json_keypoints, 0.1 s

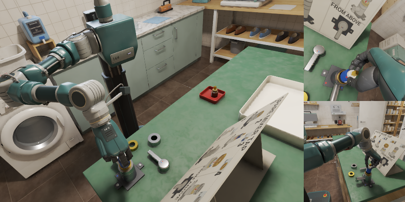R 594 -237 134, -15 0 -99, 99 3 -15, 16, tips 15 31 124, 24 61 125, 6 62 126, -10 43 56, -22 42 51. Camera 955 -288 602, -70 36 -62, 54 84 -12
{"arm": {"points": [611.7, -236.9, 252.6, 576.4, -238.1, 136.6, 611.6, -236.9, 131.3], "thumb": [15.4, 30.8, 124.5], "index": [24.0, 60.7, 124.8], "middle": [6.1, 62.0, 125.7], "ring": [-10.0, 42.6, 56.0], "little": [-21.7, 41.9, 50.9]}}

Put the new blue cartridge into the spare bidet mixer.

{"arm": {"points": [610.8, -235.7, 251.7, 582.6, -237.5, 134.6, 603.4, -236.8, 131.4], "thumb": [16.5, 49.8, 118.4], "index": [22.6, 53.3, 122.2], "middle": [6.0, 51.7, 121.6], "ring": [-10.1, 42.8, 55.8], "little": [-21.4, 41.9, 50.8]}}
